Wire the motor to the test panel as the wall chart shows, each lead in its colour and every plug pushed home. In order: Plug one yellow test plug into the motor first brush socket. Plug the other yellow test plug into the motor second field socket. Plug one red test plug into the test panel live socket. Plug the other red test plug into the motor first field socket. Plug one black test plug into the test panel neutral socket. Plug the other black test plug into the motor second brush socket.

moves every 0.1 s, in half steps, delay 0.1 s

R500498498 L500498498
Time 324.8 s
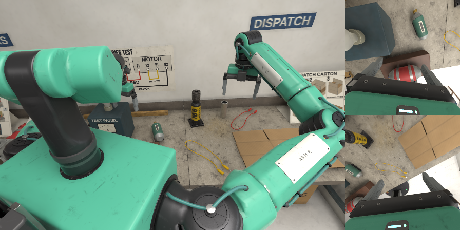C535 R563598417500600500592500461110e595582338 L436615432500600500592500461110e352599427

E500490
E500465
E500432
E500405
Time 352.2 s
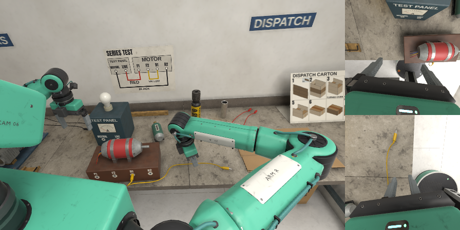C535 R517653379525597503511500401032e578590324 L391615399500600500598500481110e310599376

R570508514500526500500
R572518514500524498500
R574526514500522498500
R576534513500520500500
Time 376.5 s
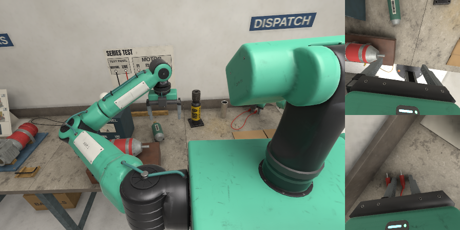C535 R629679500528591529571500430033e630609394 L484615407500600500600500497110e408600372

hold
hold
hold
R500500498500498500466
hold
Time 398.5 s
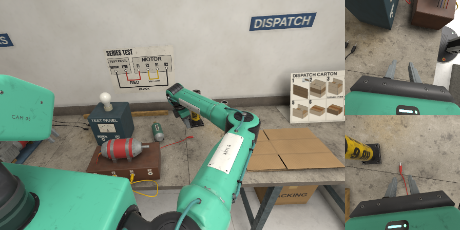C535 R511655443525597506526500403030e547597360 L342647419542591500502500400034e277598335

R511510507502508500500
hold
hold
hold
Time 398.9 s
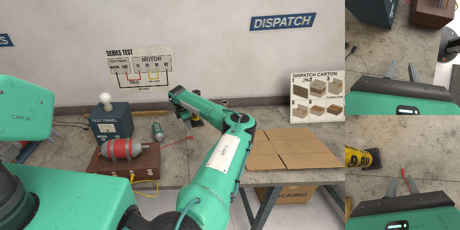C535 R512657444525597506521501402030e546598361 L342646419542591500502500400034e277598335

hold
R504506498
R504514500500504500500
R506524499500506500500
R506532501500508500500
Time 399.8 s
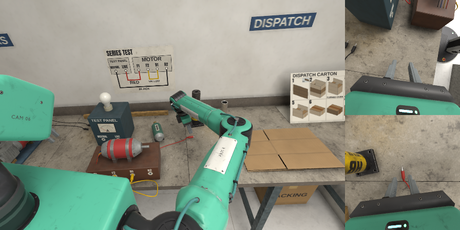C535 R514668445526597503512500401030e544604362 L342646419542591500502500400034e277598335

R502540500
R502536498
R502526498
R502520498
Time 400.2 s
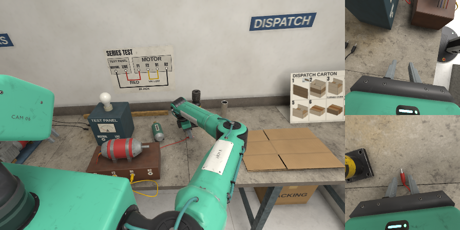C535 R515677446526597502509500400030e542608362 L342646419542591500502500400034e277598335

hold
hold
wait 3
R500498496
R499498494500500500470
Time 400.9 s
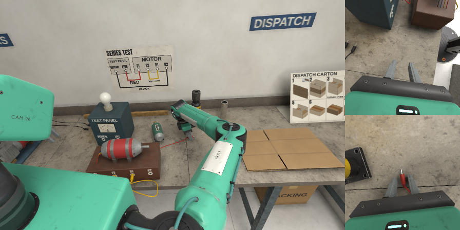C535 R514679446526597502509500400030e542608362 L342646419542591500502500400034e277598335

R502498496
hold
hold
hold
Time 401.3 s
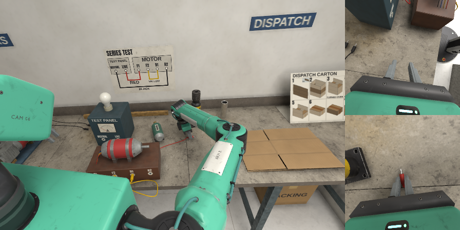C535 R514679445526597502509500400011e542608362 L342646419542591500502500400034e277598335

hold
R498488498
R496474498
R492456499
R488446497
R477440495500494500500
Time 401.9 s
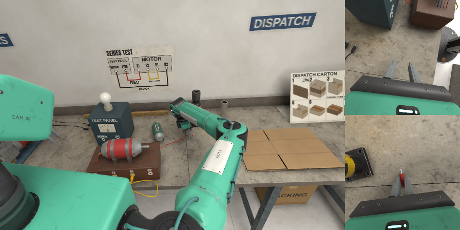C535 R513673445526597502509500400011e542604362 L342646419542591500502500400034e277598335

R469440490500486500500
R460442485500484500500
R451442479500484502500
R443446474500484500500
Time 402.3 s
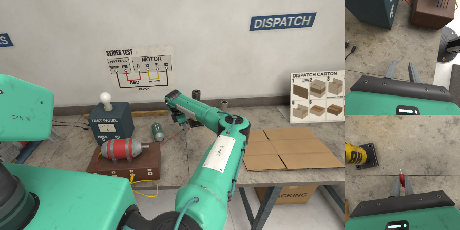C535 R505661443526597505518500402011e543598363 L342646419542591500502500400034e277598335

R438448473500484500500
R434450471500484500500
R434452469498484502500
R434456469498482500500
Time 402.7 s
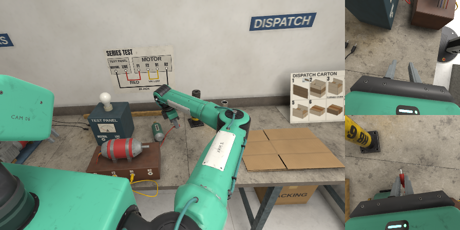C535 R492650437525597508530500405011e541593364 L342646419542591500502500400034e277598335

R436460473500482500500
R433462478500482500500
R433462482500482500500
R432460484500480500500
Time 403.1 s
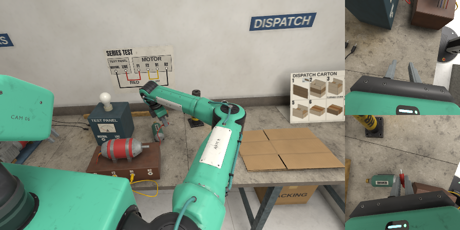C535 R478641432524597511542500409011e536589366 L342646419542591500502500400034e277598335

R432460484500480502500
R430462486500480502500
R428462486500480500500
R424464487500480500500
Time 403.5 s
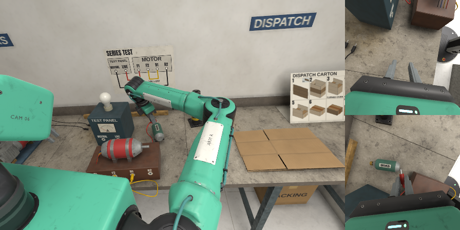C535 R463633429521597515556500417011e527585370 L342646419542591500502500400034e277598335

R422466487500480500500
R424466485500478500500
R426468484500480502500
R427472482500480502500
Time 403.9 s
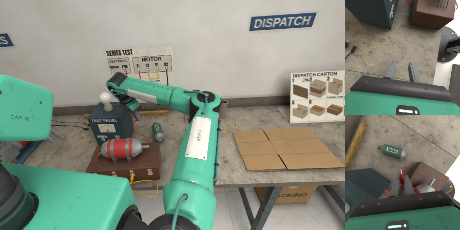C535 R446626426519597517568500427011e516581373 L342647419542591500502500400034e277598335

R429476480500480500500
R431482476502480500500
R434486473502480500500
R438492469500478500500
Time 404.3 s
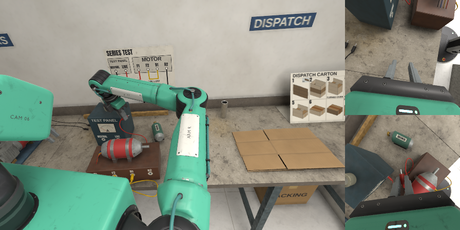C535 R430622421516597521578500437011e506578374 L342646419542591500502500400034e277598335

R439496463500478502500
R441500457500478502500
R440504453500476500500
R440508451500476500500
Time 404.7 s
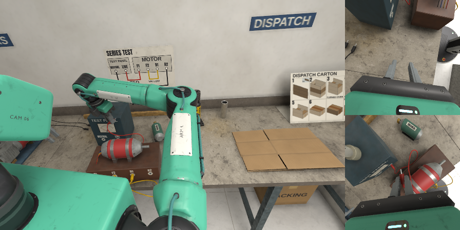C535 R417622413512597523587501451011e499578375 L342646419542591500502500400034e277598335

R440510449500476500500
R441512444498476500500e458516505
R443516440498478500500
R448518438500478502500
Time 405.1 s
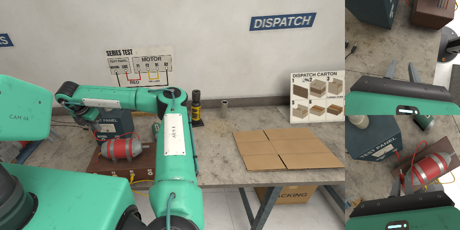C535 R404625402509597524594500467011e491580375 L342646419542591500502500400034e277597335

R452520435500476502500
R461520438500476500500
R467524439500478500500
R473532439500480500500
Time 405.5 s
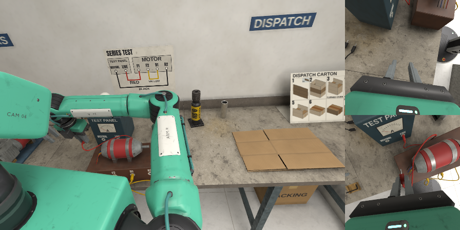C535 R395629389504597526599500484011e485582375 L342646419542591500502500400034e277597335

R475540440500482500500
R480544446500482500500
R485540455500484500500
R490532465498488500500
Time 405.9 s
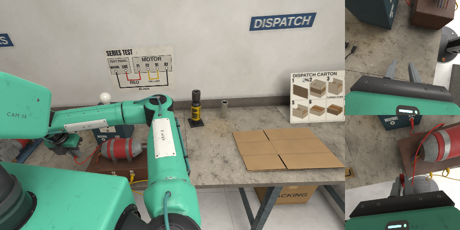C535 R390638377501597526600500498011e482586375 L342646419542591500502500400034e277597336

R493522475500492500500
R496510486
hold
hold
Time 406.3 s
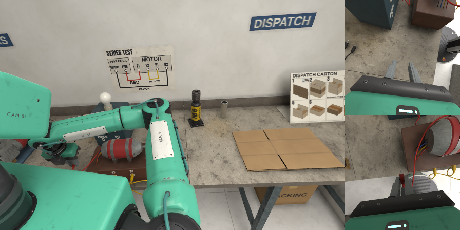C535 R388643373499597526600500503011e480588375 L342646419542591500502500400034e277597336

hold
R507500493
R515504488
R520510486
R526516481
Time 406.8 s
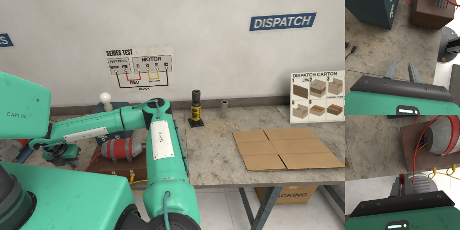C535 R390643372499597526600500502011e483588375 L342646419542591500502500400034e277597336

R529522476e520522502
R531524476498500500500
R530526478
R528526481
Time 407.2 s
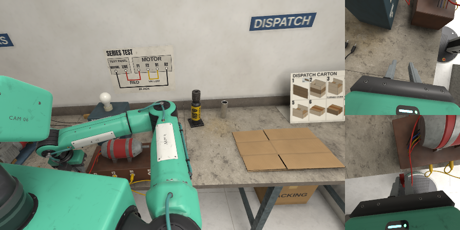C535 R396649368499597525600500503011e488592376 L342646419542591500502500400034e277598336

R526532483
R522532485
R521536490
R517540490
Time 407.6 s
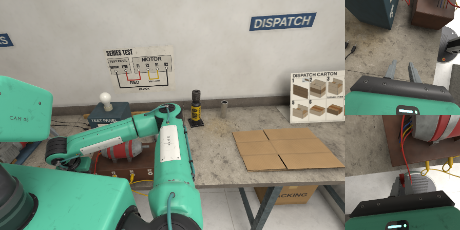C535 R402656365499597525600500503011e492596376 L342646419542591500502500400034e277598336

R515544492
R511540495
R506534501
R501526508
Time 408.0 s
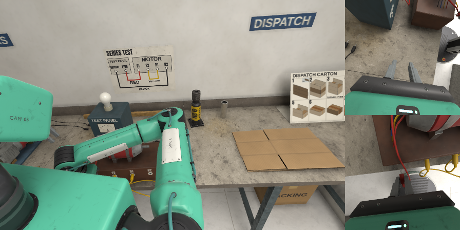C535 R404665364499597525600500503011e493600376 L342646419542591500502500400034e277598336

R499518512
R497510510
R499504506
hold
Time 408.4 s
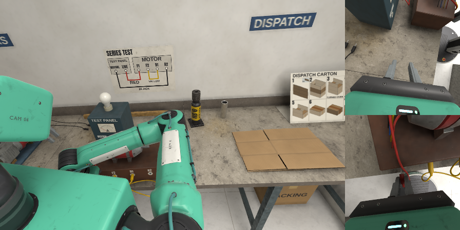C535 R403668367499597525600500503011e493601376 L342646419542591500502500400034e277598336

hold
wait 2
R502498500
R502498502502502502500
R500498504
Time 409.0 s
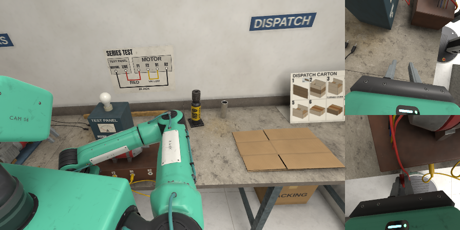C535 R404668367499597526600500502011e493601376 L342646419542591500502500400034e277598336

R500498504
R500498504
R503496506
R501498508
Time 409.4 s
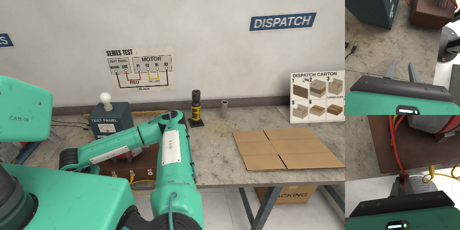C535 R403668368499597526600501502011e493601376 L342646419542591500502500400034e277598336

R501500508
hold
hold
hold
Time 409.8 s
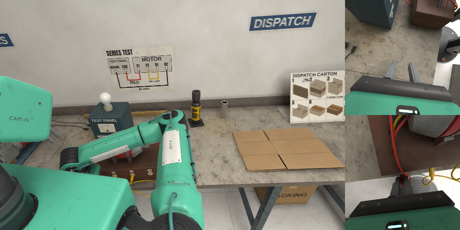C535 R403668369499597526600501502011e494601376 L342646419542591500502500400034e277598336

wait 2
R500498504
R501498508
R501500510
R501500512
R502500514
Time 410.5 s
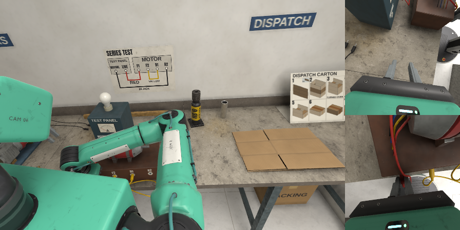C535 R403668370499597525600501502011e494601376 L342646419542591500502500400034e277598336

R502500516
R502500516
R502500514
R502500516
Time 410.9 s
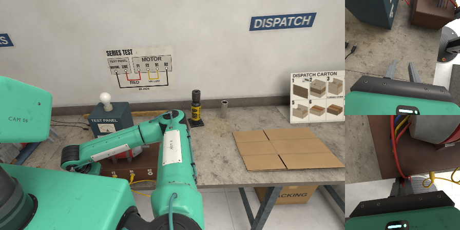C535 R403668371499597525600500502011e494601376 L342646419542591500502500400034e277598336

hold
hold
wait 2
R501500510
R503500506
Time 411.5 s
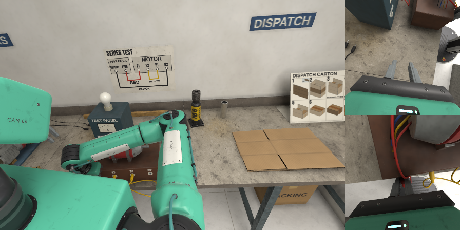C535 R403668371499597525600501502011e494601376 L342646419542591500502500400034e277598336

R502500502
R502500500
hold
R502500500
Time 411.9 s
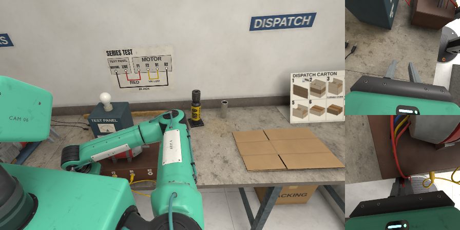C535 R403668371499597526600501502011e494601376 L342646419542591500502500400034e277598336

hold
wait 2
R502500500500500500517
hold
hold
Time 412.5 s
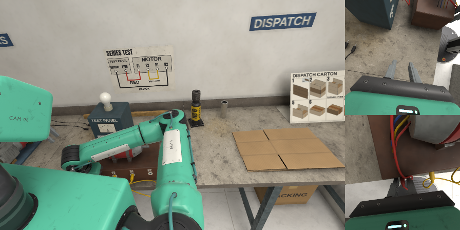C535 R404668371499597526600501502028e494601376 L342646419542591500502500400034e277598336

hold
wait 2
R499486492 Le502492504
R499470488
R500454484
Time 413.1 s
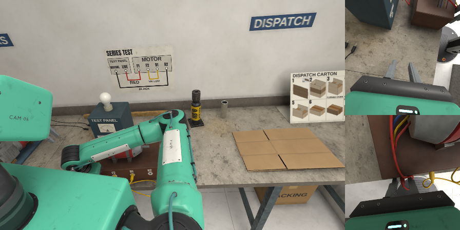C535 R403666371499597526600501502028e494599376 L342646419542591500501500400034e277596335

R506442481
R518430486
R531424488
R549424490
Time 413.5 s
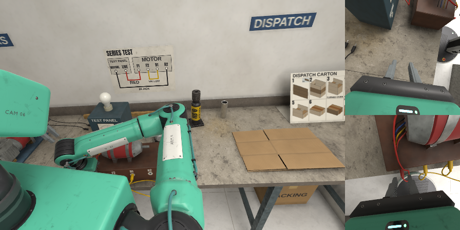C535 R406654368499597526600501502028e497591376 L342647419542591500502500400034e277597335

R563430491
R569444490
R570458492500502498500
R572466496498504498500
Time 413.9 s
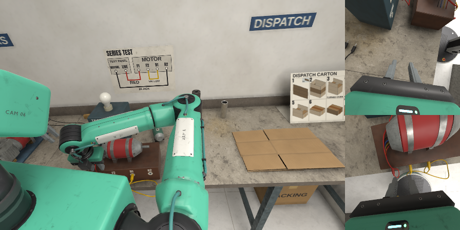C535 R419640366498597526600501502028e511583374 L342646419542591500502500400034e277597335

R576472499498504500500
R581474505498506500500
R584478508498506498500
R586480512496506498500
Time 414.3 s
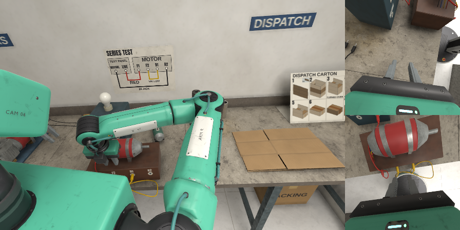C535 R435634367500597525600501498028e529581369 L342646419542591500502500400034e277597335

R588482514
R593484517498504500500
R593484519498506500500
R591486522498506500500
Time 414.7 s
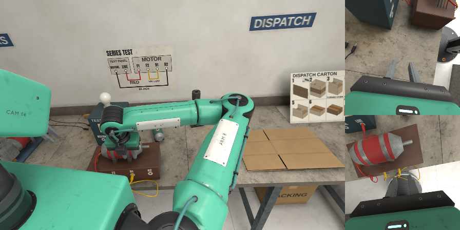C535 R454631372500597523600501495028e549581358 L342646419542591500502500400034e277597335

R589488524498506500500
R587492522498506498500
R587494522498504498500
R585494524498504500500
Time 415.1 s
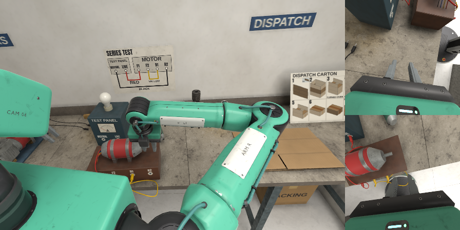C535 R473629377501598521600501491028e565583346 L342646419542591500502500400034e277597335

R586496526498504500500
R582496527
R580496527500502498500
R580496529500504500500
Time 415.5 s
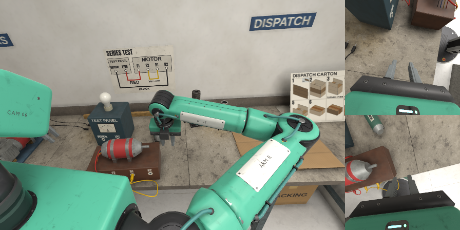C535 R490628384501598519599501489028e575585334 L342646419542591500502500400034e277597335

R582496531498504500500
R584498532498504500500
R580498533
R581498535500504498500
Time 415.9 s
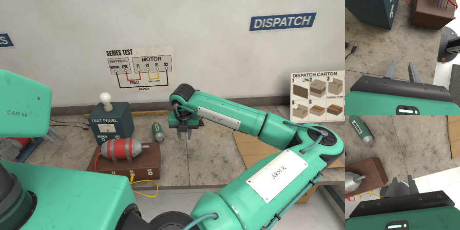C535 R508628391501598518599501486028e581587325 L342646419542591500502500400034e277597335

R581498537500504498500
R573500536500504500500
R562498531500502500500
R549498522
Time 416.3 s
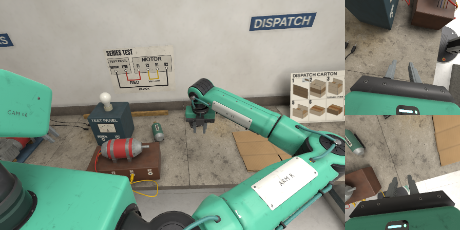C535 R523628400502599517599501484028e583588321 L342646419542591500502500400034e277597335

R532498514500502500500e500492498
R515498508 Le503502506
R506496501e498500504
hold
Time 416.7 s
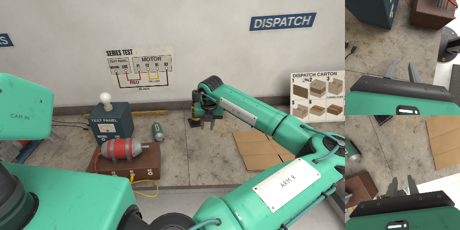C535 R529628403502599517599501483028e583586320 L342646419542591500502500400034e277596335

hold
B500500499
B502501489
B505501474
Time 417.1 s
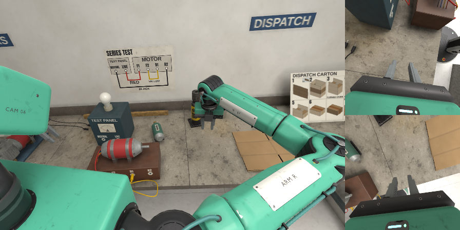C535 R530628403502599517599501483028e584587318 L343646420542591500501500400034e278596337

B507501464
R502502500500500500500 B506501467
B503501480
R497496495
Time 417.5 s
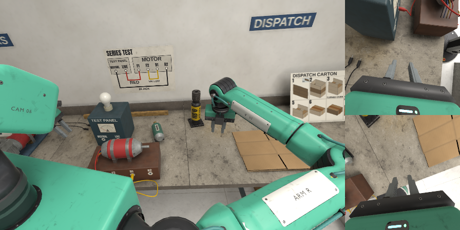C535 R542628396504599516597500474028e587587307 L357647430542591496492499400034e284596353

hold
hold
hold
R502500500 L498500509
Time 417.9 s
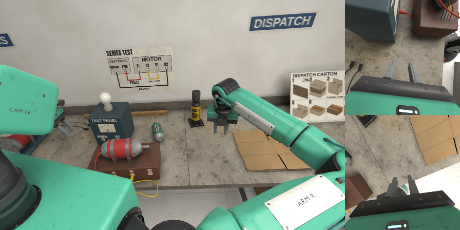C535 R542628395504599516596500473028e587587307 L357646430542591496492500400034e284596353

L492500518500502500500
L487500534500504500500
L484504547500506502500
L481510555500508502500
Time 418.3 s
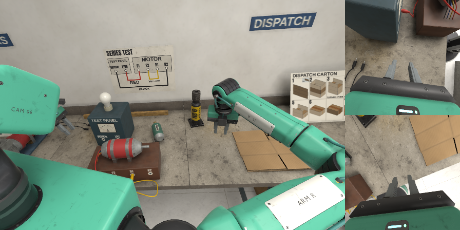C535 R542628395504599516596500473028e587587307 L355647435542591495490499401034e287598357

L483514561500508502500
L483516563502506502500
L485516561502506502500
L487518560500508500500
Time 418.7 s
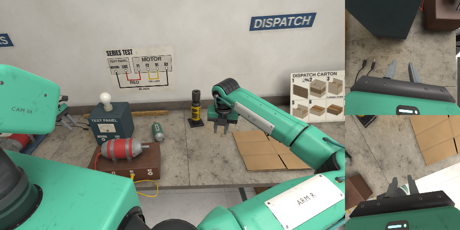C535 R542628395504599516596500473028e587587307 L351650449541591493484500401034e294602367

L488520558500508500500
L489524560502506502500
L491526559
L492530559502502502500e556510551
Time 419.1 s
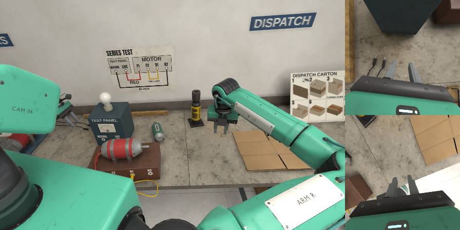C535 R542628395504599516596500473028e587587307 L348655462541591491479499402034e303606377

L494534559500504502500
L497534552
L501532543502502502500
L501526531502502502500
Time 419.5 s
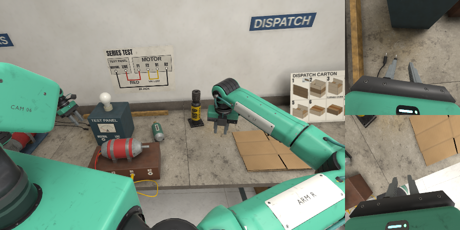C535 R542628395504599516596500473028e587587307 L346663474540591490477499403034e316608387

L500518520
L500508508
hold
L500498498
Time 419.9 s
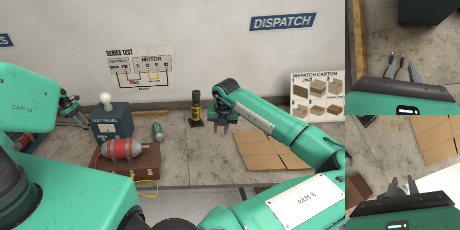C535 R542628395504599516596500473028e587586307 L346667478540591490476500403034e320609390

hold
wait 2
Re499510504 L501502496e505510503
L503508495
L507516494
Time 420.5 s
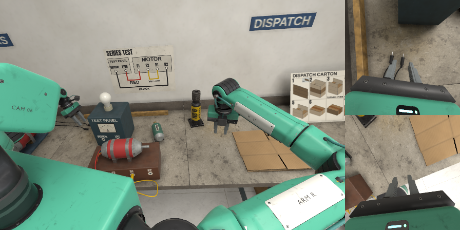C535 R542628395504599516596500473028e587588307 L346668478539591490476500403034e320611390

L509520494
L509530494
L505530497
L503530497
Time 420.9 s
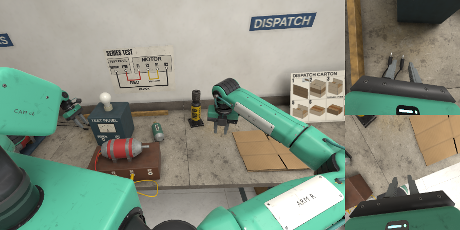C535 R542628395504599516596500473028e587588307 L348673477540591490476500403034e321613390

L501526496
L501518496
L500512498
hold
